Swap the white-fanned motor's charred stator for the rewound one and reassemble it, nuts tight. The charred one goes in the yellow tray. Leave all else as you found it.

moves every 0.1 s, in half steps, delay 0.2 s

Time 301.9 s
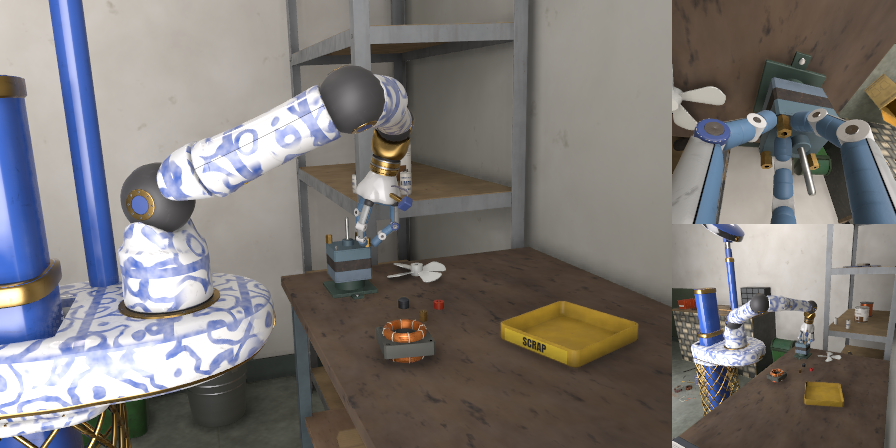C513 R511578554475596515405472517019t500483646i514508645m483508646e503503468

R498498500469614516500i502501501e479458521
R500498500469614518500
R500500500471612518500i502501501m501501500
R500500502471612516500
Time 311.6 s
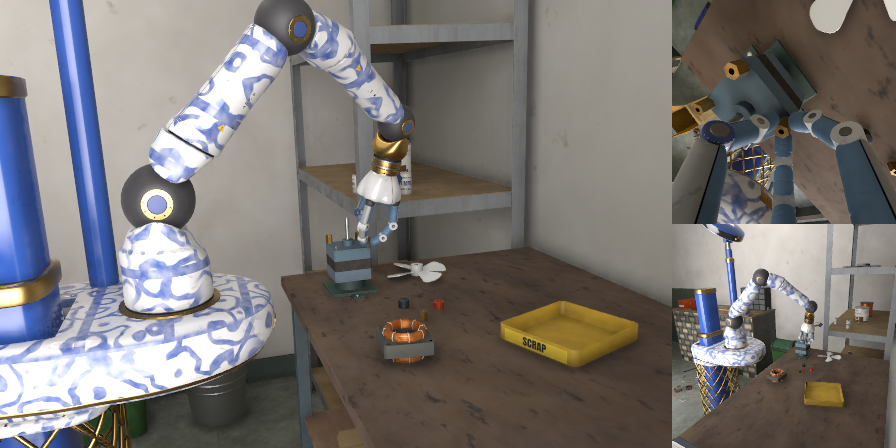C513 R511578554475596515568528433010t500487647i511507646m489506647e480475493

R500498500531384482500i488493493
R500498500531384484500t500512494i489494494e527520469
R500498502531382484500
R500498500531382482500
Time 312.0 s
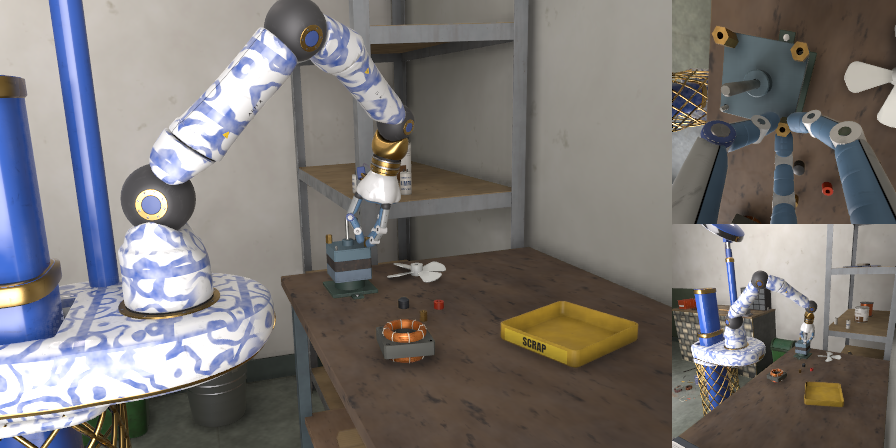C513 R511578554475596515596523514008t500487647i511506646m490506646e485479486

R498500500531384482500e527526468
R498500500531384482500i488492492m512492493
R498500500531384484500
R498500500529384484500e531536470
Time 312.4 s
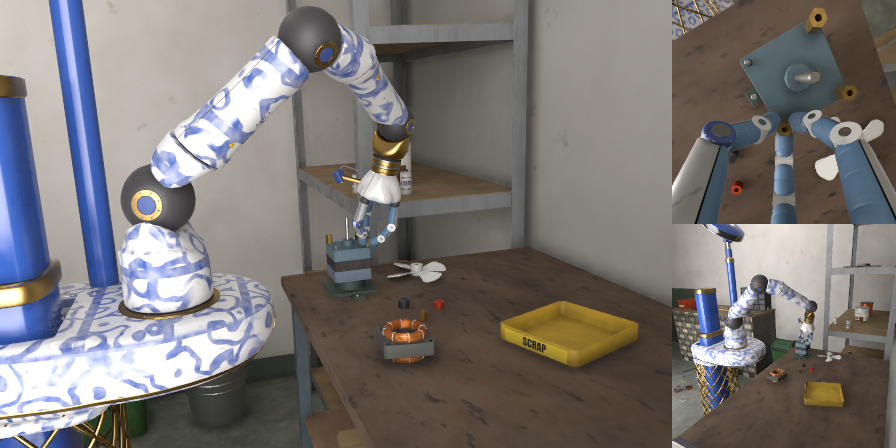C513 R511578554475596515553500585008t500488646i511507646m490506646e491484480

R498500500531382484500
R498500500531382484500
R500500500531384482500t500509496i488490491m513492492
R500500500531384482500e526546473
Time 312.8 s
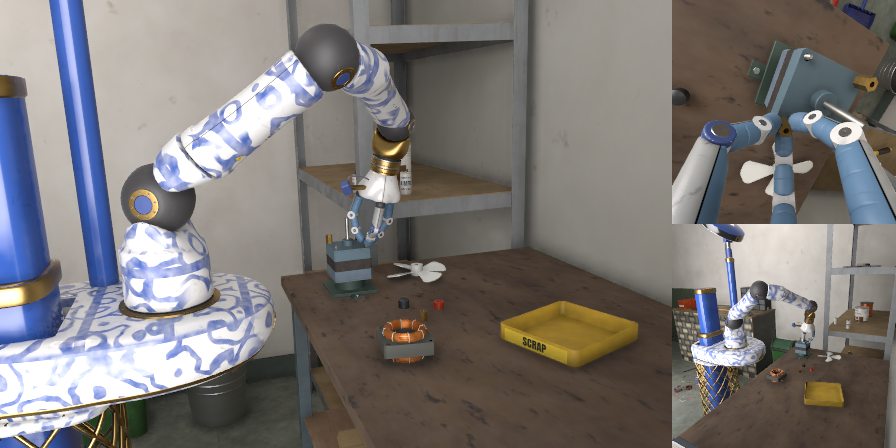C513 R511578554475596515469478593008t500489645i510508646m489506647e497491474

R500500500531384484500
R500500500531384484500
R498500500531384482500t500508496m515493491e523548481
R500500500531382482500
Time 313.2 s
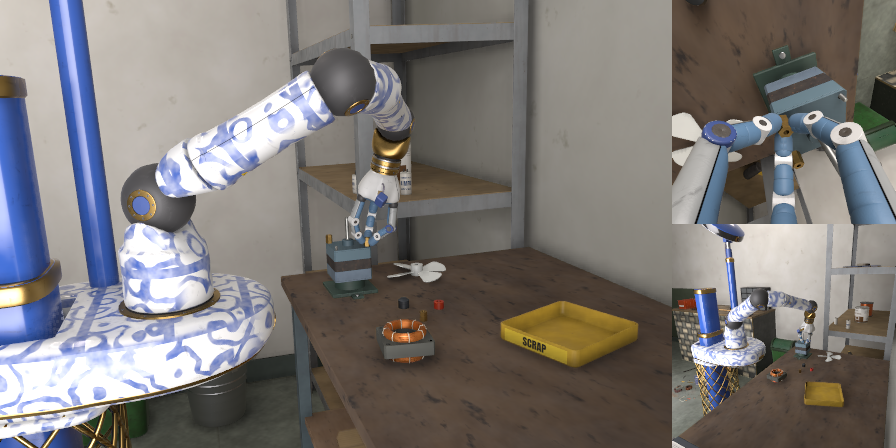C513 R511578554475596515409471531008t500489645i510507646m489506647e502501469

R500500498529390484500
R500500498518430490500
Ri491490494
hold
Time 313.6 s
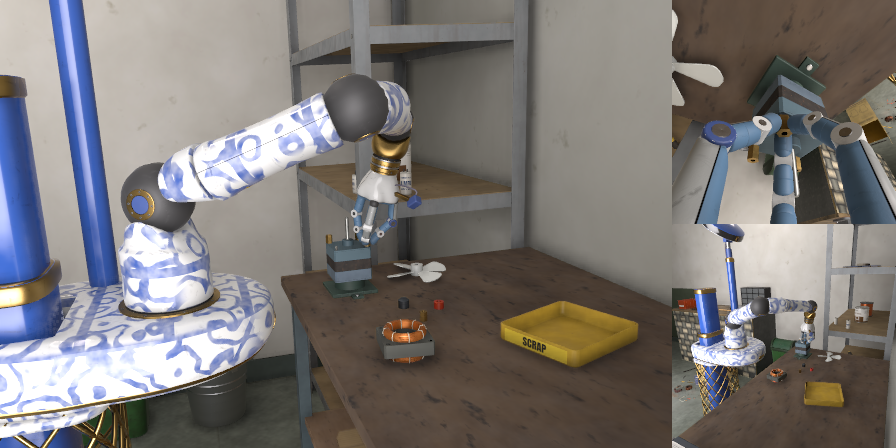C513 R511578554475596515410483459008t500488646i509507645m488505647e505509466

hold
Rt500505498i495495497m509497496
R500500500500502500500t500501500i499500500m500499500
Rt500499500i501501500m499500500
R500500500498510502500t500498500i501501500m499501500
R500500500489548508500t500498499i502501499m499501499e496488501
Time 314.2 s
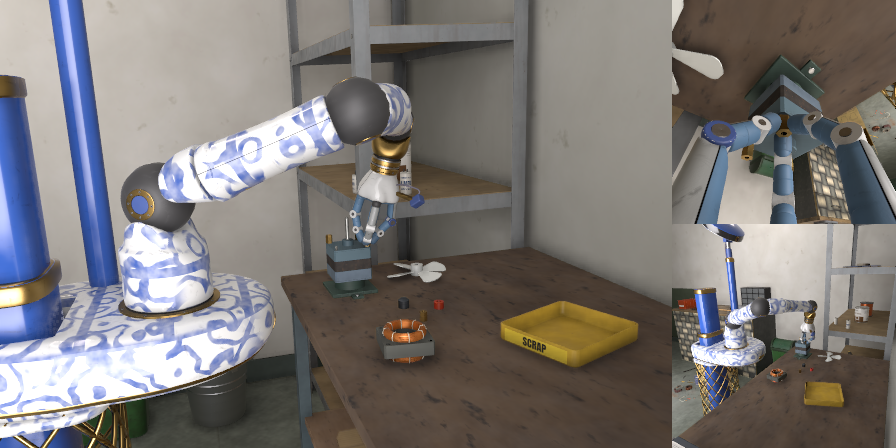C513 R511578554475596515411484458010t500488646i509508645m487506648e505509466

R500500500478588513500t500497500i503501500m498501499
R498500500471608516500t500497500i504501500m497502499
R498498500471614516500i502501500e480456515
R500498500471614516500t500498500i502501500m497502499
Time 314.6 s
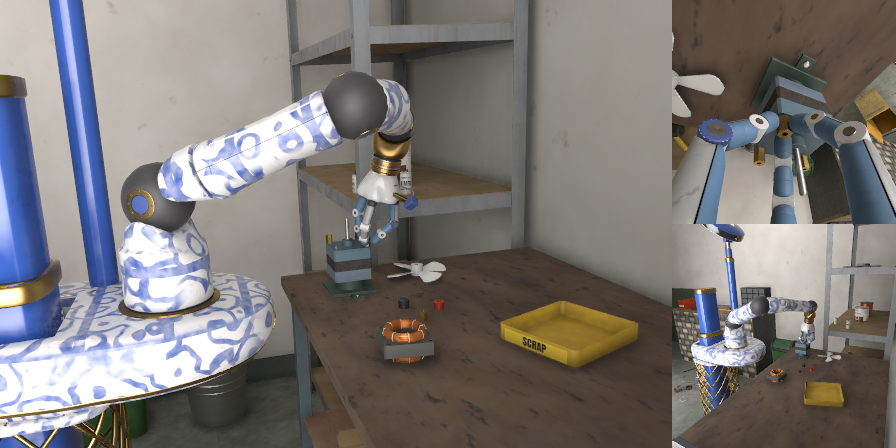C513 R511578554475596515403475501015t500485646i512509645m485507647e503503468

R500498500471614518500i501500501m499501500
R500498502471614518500t500498501i502500502
R500500500471614518500
R500500500471614516500e476462525
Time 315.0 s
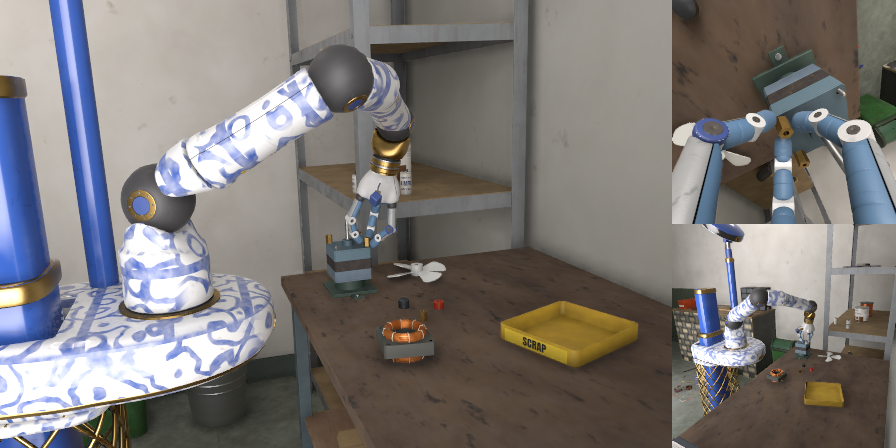C513 R511578554475596515441473576020t500483646i514510645m483509647e498494472

R500500500469612516500i501500500
R500498500471612518500
R500498500471614518500
R500500500471614516500e476472527
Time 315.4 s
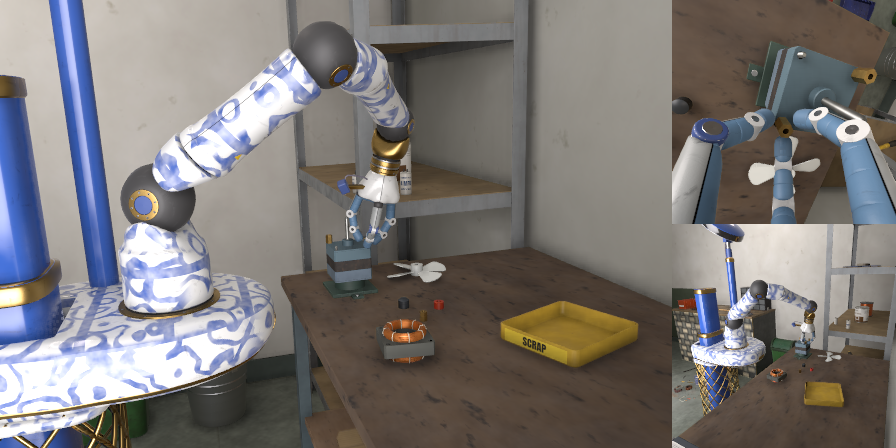C513 R511578554475596515520490597022t500481647i516510647m483509647e492486478

R500500500469614516500
R500500500471612518500
R500498500471612518500
R500498500471614516500
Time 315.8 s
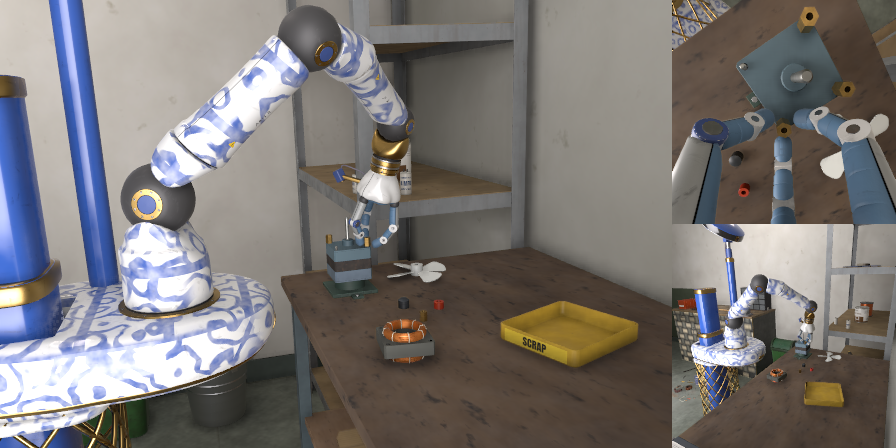C513 R511578554475596515586515549022t500481647i516510647m483509647e487480484

R500500500471614516500e478484525
R500500500471612518500
R502500498469612518500
R500500500469614518500
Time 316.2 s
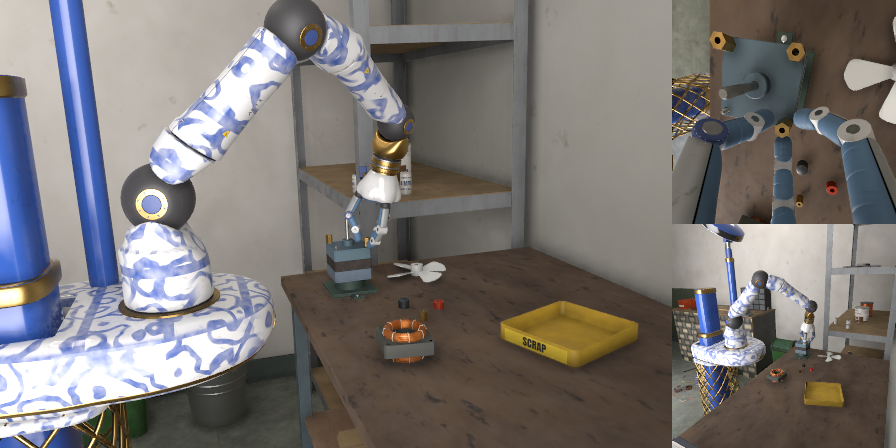C513 R511578554475596516590529467022t500481647i516510647m483509647e482477490

R498500500469614516500
R500498498471612516500
R500498498473604516500e485494518
R500500498482568510500
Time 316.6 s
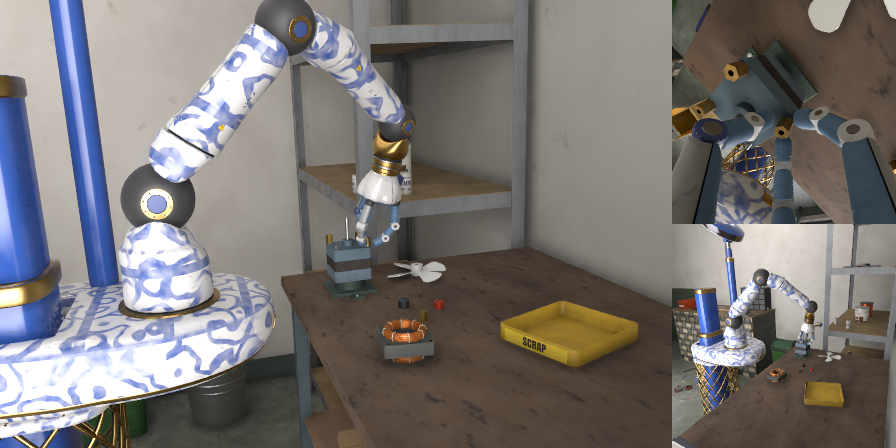C513 R512578554475596515531523408022t500481647i516510647m483509647e478474497

hold
R500500500498504500500
hold
hold
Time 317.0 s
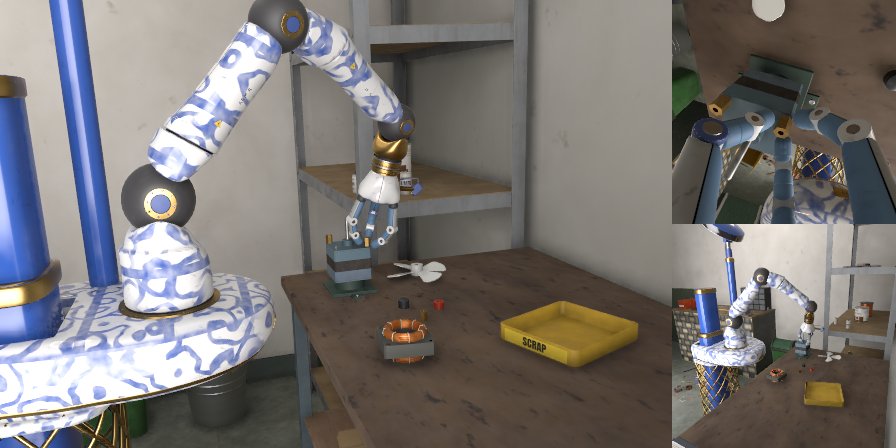C513 R512578554475596515490513401022t500481647i516510647m483509647e476474498

R498500500500498500500t500503500i498499500m503499500
Rt500506500i496497500m505498500
R500500500500498500500m505498500
R500498500502490498500t500506500i496497500m505497500
R500498500513454494500t500501500i495498500m505497500
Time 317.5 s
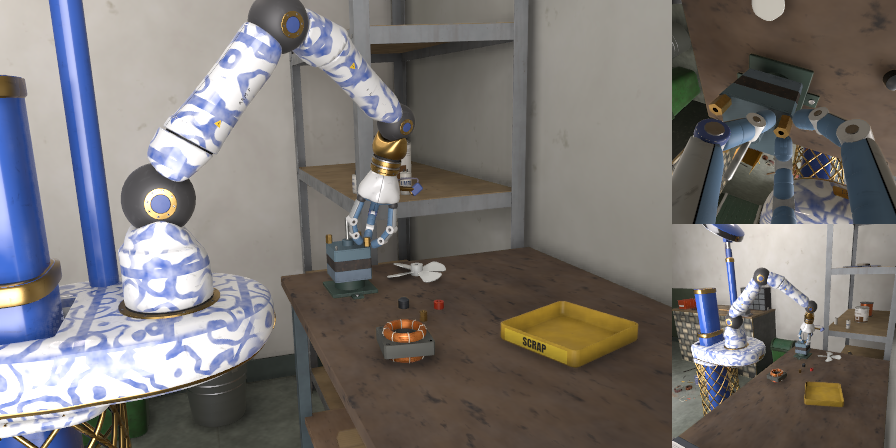C513 R511578554475596515491513401016t500485647i514508647m486508647e476474498

R500500500522416487500i495498500m501499499
R500500500527396484500t500504498i498499499m504498498
R500500500529390484500t500509496i494496496m509496495e522512471
R500500500529390484500t500513494i489493492m514493492
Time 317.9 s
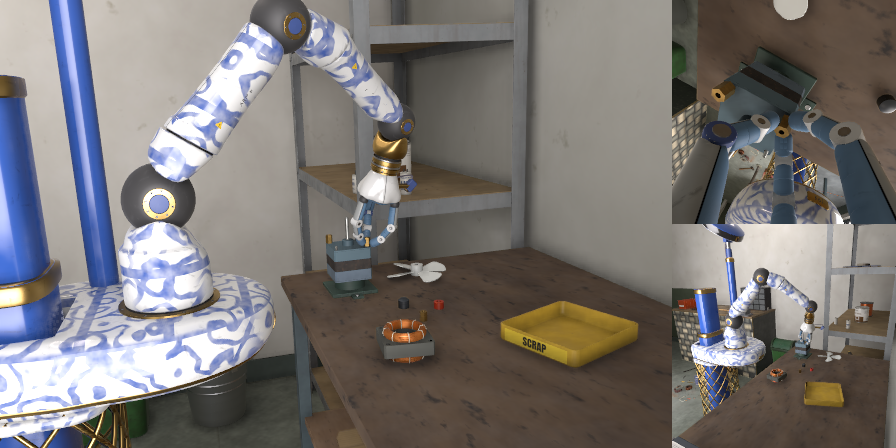C513 R512578554475596515532523408011t500486648i511507647m487506648e479474495

R500500500529390484500t500513493i487491491m515492491
R500498500529390484500i488492492m514493492
R500498500529390484500e525516469
R500498500529390484500t500512494
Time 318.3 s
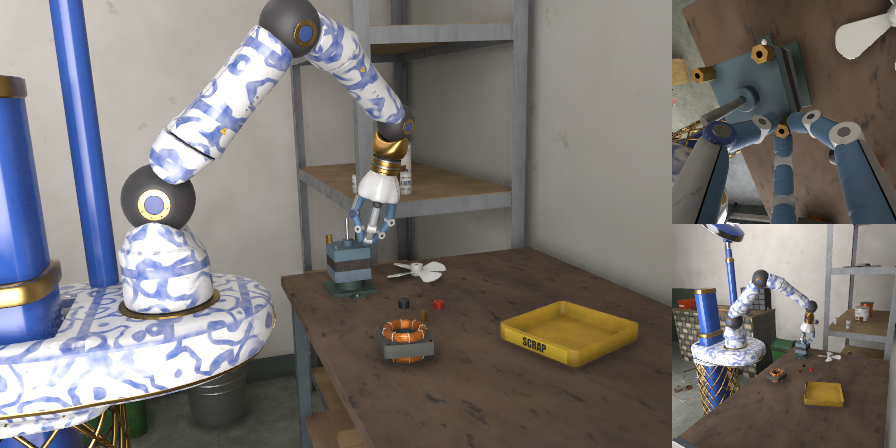C513 R511578554475596515590528466008t500488647i510506646m489506646e483477490

R500498500529392484500
R500498500529392484500
R500500500528390486500
R500500500528390486500t500512494i487491492m512492493e531530468
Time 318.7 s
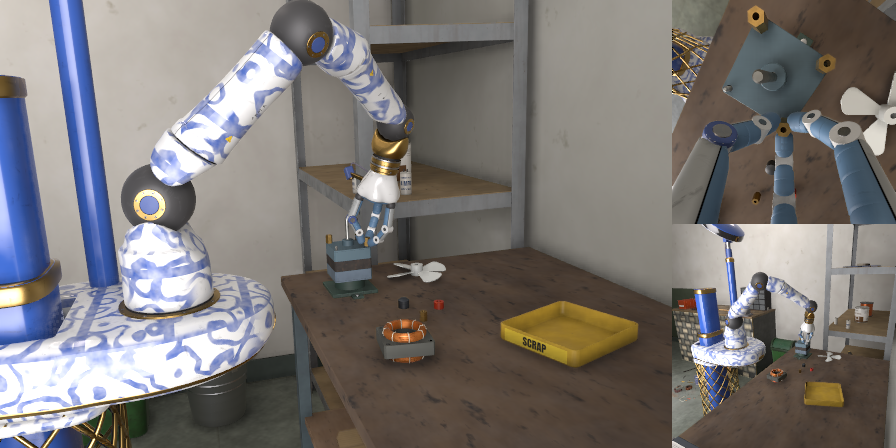C513 R511578554476596515588515546008t500488647i511506646m490506646e488481483

R500500500529390484500
R498498500531390484500
R498498500529390484500e527538469
R500500500529390484500
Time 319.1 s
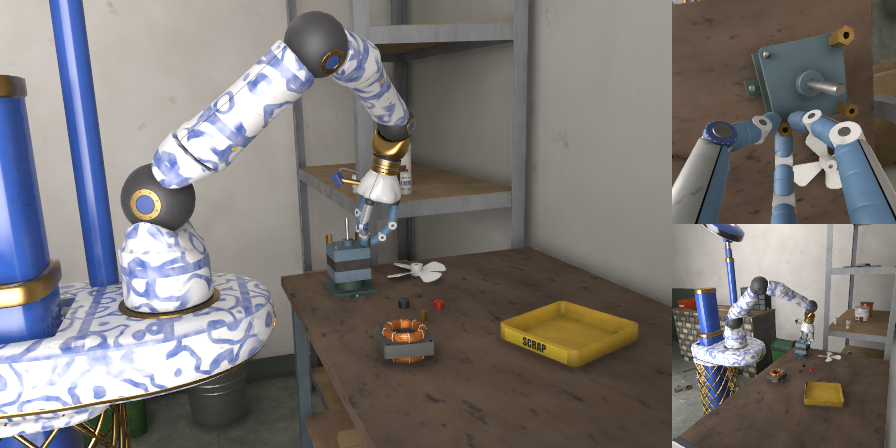C513 R511578554475596515527492596008t500489646i511507647m490506646e493486477

R500500500529392484500i487489491
R500500500528390486500
R500500500528390486500
R500500500529390484500e525546479
